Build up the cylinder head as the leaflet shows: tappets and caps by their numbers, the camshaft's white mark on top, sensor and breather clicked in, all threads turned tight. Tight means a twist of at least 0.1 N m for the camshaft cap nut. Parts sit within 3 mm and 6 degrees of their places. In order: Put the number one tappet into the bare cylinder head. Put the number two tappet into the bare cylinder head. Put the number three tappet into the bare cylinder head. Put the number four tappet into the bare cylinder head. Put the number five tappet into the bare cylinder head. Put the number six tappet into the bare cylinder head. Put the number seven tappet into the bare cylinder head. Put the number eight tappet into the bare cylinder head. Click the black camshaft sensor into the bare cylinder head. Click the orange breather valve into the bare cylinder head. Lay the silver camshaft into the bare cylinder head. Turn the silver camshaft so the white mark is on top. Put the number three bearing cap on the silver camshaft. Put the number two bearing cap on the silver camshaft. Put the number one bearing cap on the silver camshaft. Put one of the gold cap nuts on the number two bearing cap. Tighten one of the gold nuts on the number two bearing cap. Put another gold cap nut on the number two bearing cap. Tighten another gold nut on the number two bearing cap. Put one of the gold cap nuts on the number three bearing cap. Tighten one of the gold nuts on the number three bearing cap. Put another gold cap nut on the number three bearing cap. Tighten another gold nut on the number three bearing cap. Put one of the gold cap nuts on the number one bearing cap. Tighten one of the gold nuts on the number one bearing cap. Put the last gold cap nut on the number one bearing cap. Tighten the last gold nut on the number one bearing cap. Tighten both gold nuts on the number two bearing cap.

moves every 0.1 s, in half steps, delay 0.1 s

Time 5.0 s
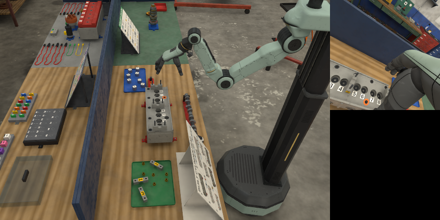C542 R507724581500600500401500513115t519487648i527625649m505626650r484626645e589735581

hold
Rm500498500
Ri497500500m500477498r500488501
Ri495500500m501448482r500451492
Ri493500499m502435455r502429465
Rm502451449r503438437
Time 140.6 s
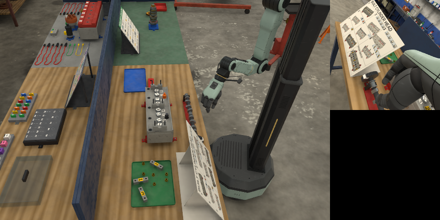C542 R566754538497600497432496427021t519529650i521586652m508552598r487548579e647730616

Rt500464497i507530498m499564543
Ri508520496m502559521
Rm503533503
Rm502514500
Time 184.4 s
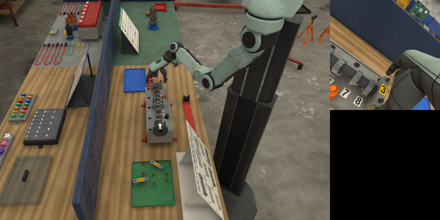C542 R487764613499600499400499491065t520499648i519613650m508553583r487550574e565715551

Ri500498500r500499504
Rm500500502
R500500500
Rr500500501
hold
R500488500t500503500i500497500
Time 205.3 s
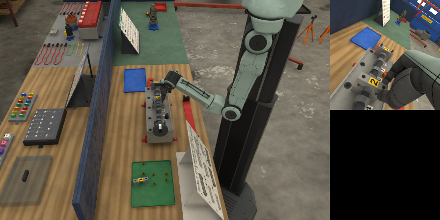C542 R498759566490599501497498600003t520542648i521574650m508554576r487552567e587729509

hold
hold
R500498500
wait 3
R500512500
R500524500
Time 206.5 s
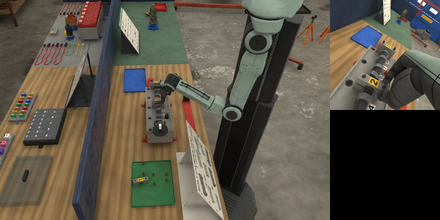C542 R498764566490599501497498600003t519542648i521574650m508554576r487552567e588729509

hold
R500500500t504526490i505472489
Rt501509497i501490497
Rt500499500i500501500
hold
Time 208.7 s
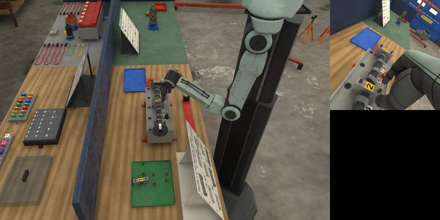C542 R498754566490599501497498600016t519531649i521581650m508552589r487548579e585729510

R436452432499492492500
R424490418499492492500
R421518415499494492500
R423536416500494494500
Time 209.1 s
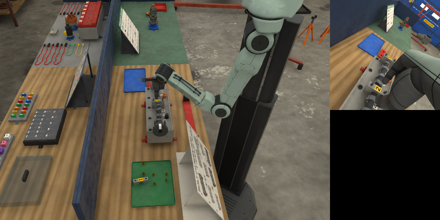C542 R486743553495600501493499600017t519531649i521582650m508552590r487548579e571727511

R428544416500494496500
R433548414499496496500
R441550411498496494500
R453554404498494494500
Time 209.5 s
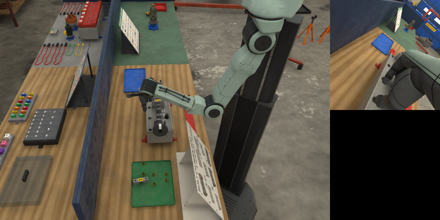C542 R470752534500600502489498599017t519531649i521582650m508552590r487548579e560723506

R464556400499494496500
R476554398499494496500
R489554397499494496500
R501554395499494496500
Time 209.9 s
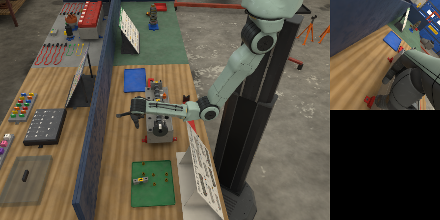C542 R462764513504600502485499599017t519531649i521582650m508552590r487548579e552720498

R512552395499494496500
R520550396499496496500
R529550397498496494500
R536548397498494494500
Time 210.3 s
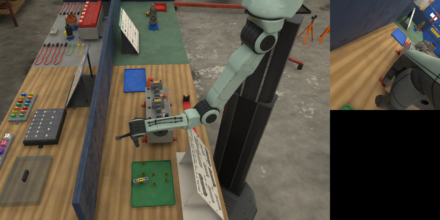C542 R465776489508600503481499598017t519531649i521582650m508552590r487548579e551718490

R536548398500494496500
R537548400500496496500
R537544405498496494500
R530534427
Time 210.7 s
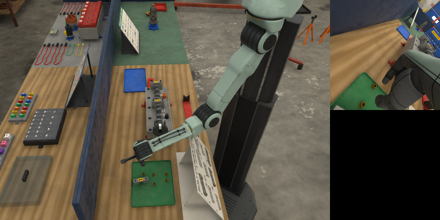C542 R473787467511599504477498597017t519531649i521582650m508552590r487548579e550715480

R519524450499498498500
R510512475499498498500
hold
hold
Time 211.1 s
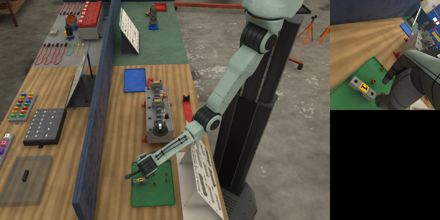C542 R478792455513599505476499597017t519531649i521582650m508552590r487548579e549712473

hold
R497512499
R497526497
R499534498
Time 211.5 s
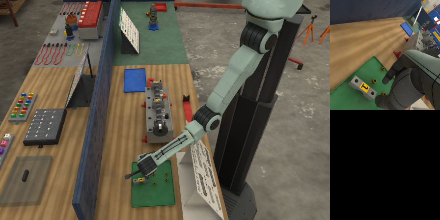C542 R478794455513599504475500597017t519531649i521582650m508552590r487548579e548712473

R499538498
R497534499
R497524499
R500512500
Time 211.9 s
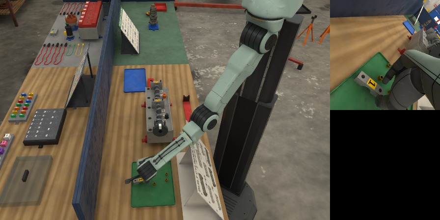C542 R477801454514599504475499597017t519531649i521582650m508552590r487548579e544708470

hold
hold
Rt500502500i500497500
Rt500505500i500494500
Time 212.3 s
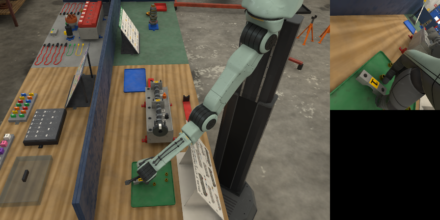C542 R477803454513599504475499597017t519531649i521582650m508552590r487548579e543707469

Ri500494500
Rt500505500i500493500
Rt500504500i501494500
Rt500504500i501494500
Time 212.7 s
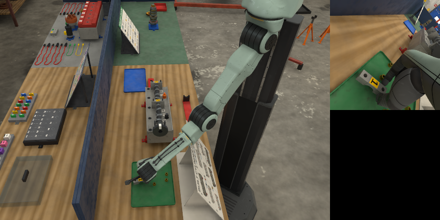C542 R477803454513599504475500597009t519536649i521575651m508552590r487548579e543707469

Rt500501500i500497499
R500498500t501514496i502485495m500500498r500500499
R500484500t503528490i505473488m500499496r500500496
R500468500t504537484i507465483
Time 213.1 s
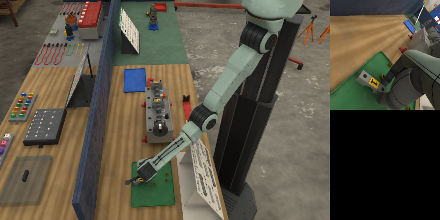C542 R477803454513599504475500597006t519537649i521572650m508553590r487548579e544707469

R500458500500498500500m500500496r500500496
R495452504500492500500t506536485i504464482m500500496r500500497
R477448513500474500500t508535485m500500496r500500497
R456446525500458500500t509535485m500500496r500500497
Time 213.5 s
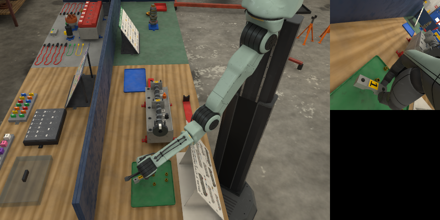C542 R477794455513599504473500596003t516540648i522571650m508552584r487548574e548712473

R434456540500450500500m500500496r500501497
R415470553500448500500
R406484561500446500500m500500496r500501497
R404490569501446502500
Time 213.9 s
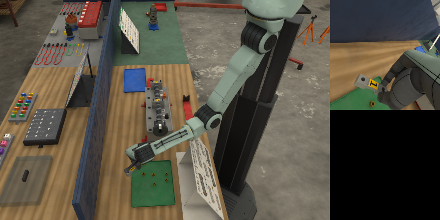C542 R463785463512599508441500581003t517539648i522571650m508552580r487549571e551716480

R412492578499448503500
R424492587499448503500t509536485m500502498r500502499
R440492591499448503500
R455492594500450504500
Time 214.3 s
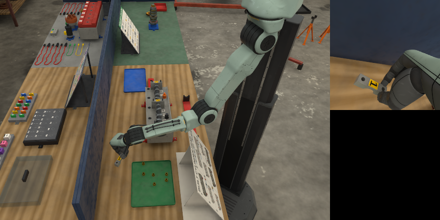C542 R443783480508599512414501551003t517539648i522571650m508553577r487550569e548717490

R466496592500456504500
R476500588499460503500
R482504582498460501500
R487516573498460501500
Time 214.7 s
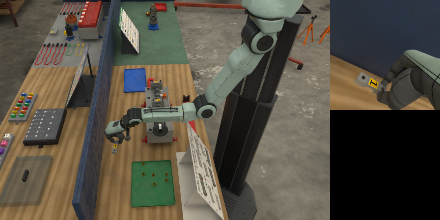C542 R435781500503599514402500518005t519539648i522571650m508554575r487551568e549719501

R490524564501460502500
R491534555501460502500
R493546539499462503500
R496556529500464500500
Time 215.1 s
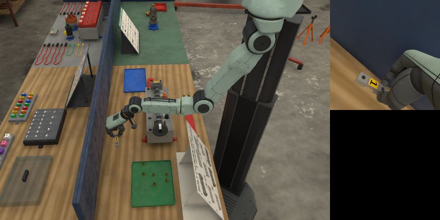C542 R432787514498599514401500487005t519539648i522571650m508554575r487551568e547718510

R497556520500468500500
R498552511500476500500
R501544504500484500500
R500530500
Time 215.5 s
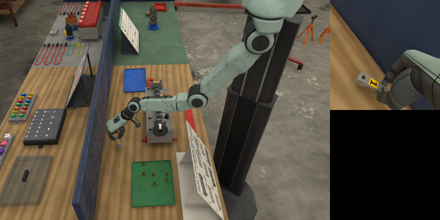C542 R431799519496599513407500464005t519539648i522571650m508554575r487551568e541714515

R502518499
hold
R502502499t509536484i507465483r499500499
hold
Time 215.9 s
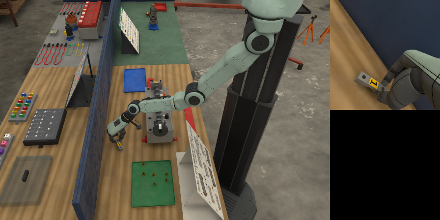C542 R431803519495599513408500462005t519539648i522571650m508554575r487551568e538712516

hold
hold
Rt503528490i505473489
Rt500510497i501490497
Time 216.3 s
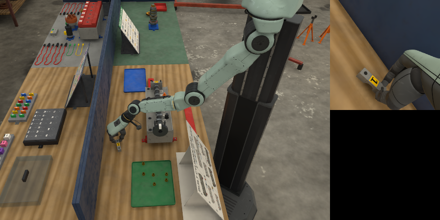C542 R431804519495599513408500462005t523539648i521571650m508554575r486551567e538712516

Rt499500500i500500499
Rt499499500i500500499
Rt499499500i500500499
Ri499500500
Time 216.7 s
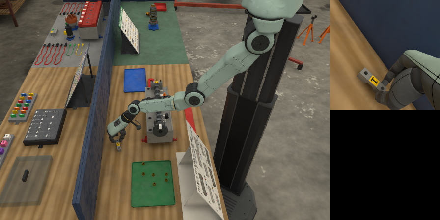C542 R431804519495599513408500462008t523537649i521573650m508554575r486551567e538712516

Rt500498499i500502500
Rt499494499i499507500m500498503r500499504
Rt498492500i499509500m500499505r501499506
Rt498495500i499506500m500499510r501499506
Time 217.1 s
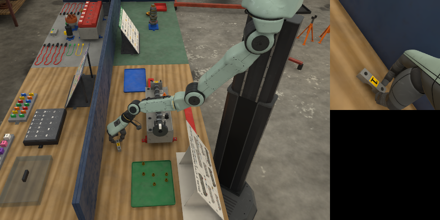C542 R431804519495599513408500462011t522535648i521576650m508554576r486551568e538712516

Rt498499501r500499507
Ri500499500m500500504r500499506
Rm500500503r500499505
Rm500500503r500499503
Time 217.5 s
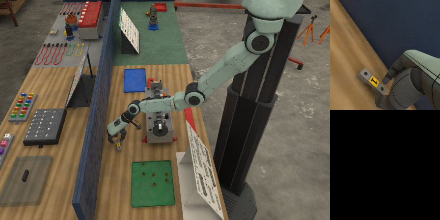C542 R431804519495599513408500462018t520530649i520582650m508553585r486549577e538712516

hold
R500498500500502500500t500499500i500501500m500500503
R499484498498508501500t500495500i499505500
R501466497496518500500t500492500i499508500
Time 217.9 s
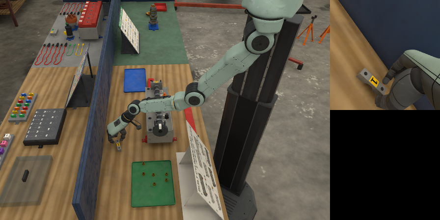C542 R431803519495599513407500462017t520531649i520582650m508552588r486548579e538712516

R502454495495530498500t500490500i499510500
R503452492493538498500t500489500i500511500
R504456488491544499500t500488500i500511500
R507464485491546499500t500488500i500511500
